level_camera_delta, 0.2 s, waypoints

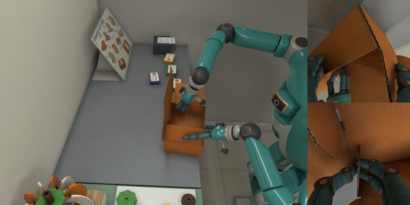R 129 869 910, -28 94 17, -40 4 -92, 0, tips 0 -7 144, 12 7 146, -12 5 145. L 186 834 721, -69 56 47, -71 -36 -61, 126, tips 0 76 146, 12 -74 147, -12 -75 146. Base. Camera 920, 0 67 74, 100 0 0

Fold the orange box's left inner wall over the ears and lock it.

R499504500499500495500t500529481i500474485m500480491 L501502516499496496493t500496501i500500500m500503501 B500500500
